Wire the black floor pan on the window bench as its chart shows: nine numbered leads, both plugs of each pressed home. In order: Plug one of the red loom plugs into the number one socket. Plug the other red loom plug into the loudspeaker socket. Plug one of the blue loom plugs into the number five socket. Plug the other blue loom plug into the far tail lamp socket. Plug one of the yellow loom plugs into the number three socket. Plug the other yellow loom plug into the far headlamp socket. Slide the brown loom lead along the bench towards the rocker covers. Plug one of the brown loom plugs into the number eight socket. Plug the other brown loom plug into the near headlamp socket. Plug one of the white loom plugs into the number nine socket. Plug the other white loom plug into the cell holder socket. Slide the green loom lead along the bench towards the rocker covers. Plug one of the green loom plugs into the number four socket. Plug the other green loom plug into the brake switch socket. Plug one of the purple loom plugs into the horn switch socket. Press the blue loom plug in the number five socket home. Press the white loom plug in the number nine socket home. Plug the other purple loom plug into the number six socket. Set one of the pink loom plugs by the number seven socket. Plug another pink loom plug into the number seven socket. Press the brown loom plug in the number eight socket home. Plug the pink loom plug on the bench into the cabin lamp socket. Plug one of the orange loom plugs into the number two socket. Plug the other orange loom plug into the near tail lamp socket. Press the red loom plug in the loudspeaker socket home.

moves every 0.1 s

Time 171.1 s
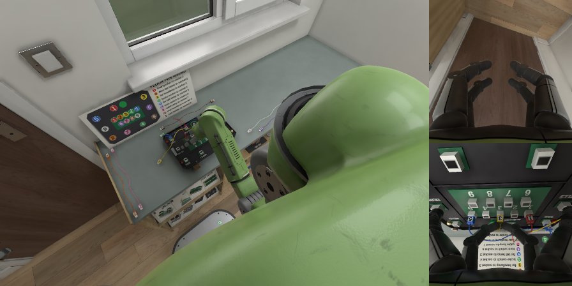C560 R481669361474589538419501441126t518402631i518604628m482508643r482490644e533639274 L341646239460587531440501420030t518523647i518477646m482477647r482523647e437623217

hold
hold
hold
R501507500
R501504500
R501501500
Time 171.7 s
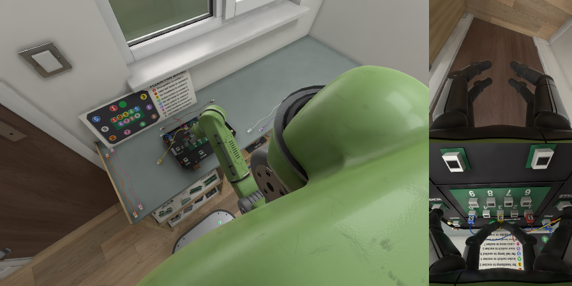C560 R481669361474589537419501441126t518402631i518604628m482508645r482492646e533639274 L341646239460587530440501420030t518523647i518477646m482477647r482523647e437623217

R501499500m500501499r500500501
R501498500r500500501
Rm500502497
Rm500500499r500499501
hold
R500500499m500508503r500490500
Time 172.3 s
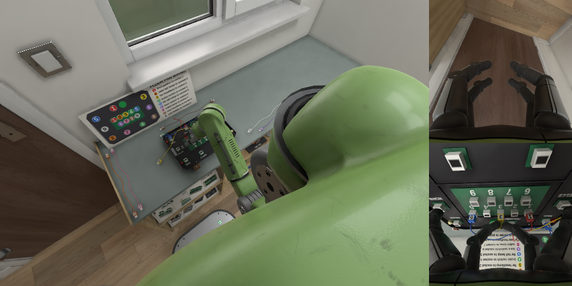C560 R481668360474590536419501441126t518402631i518604628m482510643r482492647e532639275 L342645239460587530440500420030t518523647i518477646m482477647r482523647e437623216

Rm500512503r500492499
Rm500511503r500492499
Rr500491499
Rr500493500
Rr500496500
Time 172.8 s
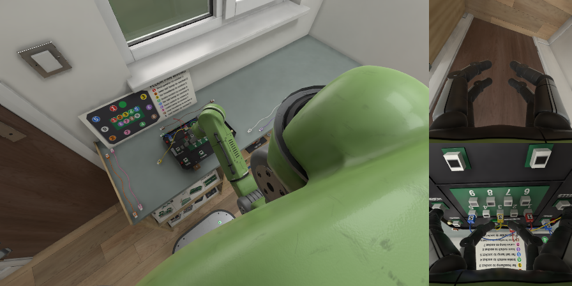C560 R481668360474590536419501441126t518402631i518604628m482521647r482480646e532639274 L342645239460587530440500420030t518523647i518477646m482477647r482523647e437623216

hold
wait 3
R501495500
R501489500
R501478500500500501500
R501468499e494496511
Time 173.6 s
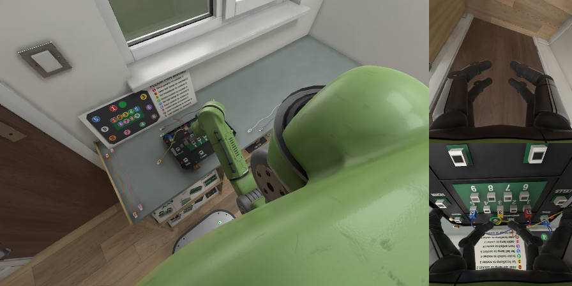C560 R481664360474590536419500441126t518402631i518604628m482521647r482479646e532638276 L342646239460587530440500420030t518523647i518477646m482477647r482523647e437623216

R501459499e491495517
R500456500e490491519
R500461501
R501471500
R501485499
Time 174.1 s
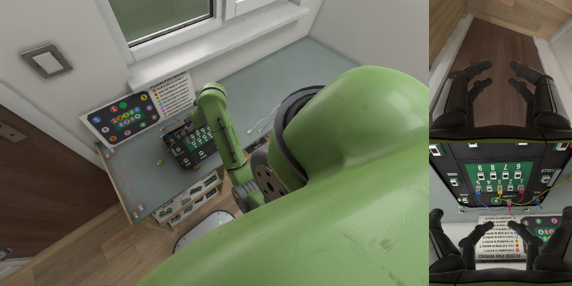C560 R481646360474589536419500441126t518402631i518604628m482521647r482479646e528635283 L341647239460587530440500420030t518523647i518477646m482477647r482523647e437623216

hold
hold
hold
R501499500t500503503m500497500r500503500
Rt500500501
Rt500499500
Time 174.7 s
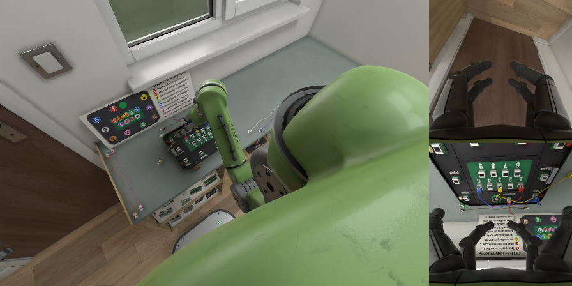C560 R481644360474590536419500441126t518403632i518604628m482519647r482481646e527634284 L342647239460587530440500420030t518523647i518477646m482477647r482523647e437623216

hold
Rt500498499
hold
Rt500499499
Rt500498498
hold
Rt500501500
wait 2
R498501498498502500500t500501501
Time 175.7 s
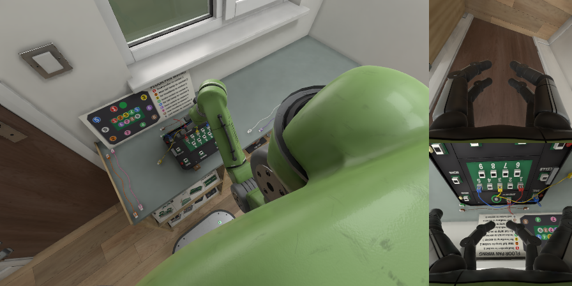C560 R481644360474590536419500441126t518401630i518604628m482518647r482482646e527634284 L342646239460587530440500420030t518523647i518477646m482477647r482523647e437623216

R495502495495504500500
R491504492490507500500
R487506490486511501500
R482507488482514501500t500499500
R479508486480516501500
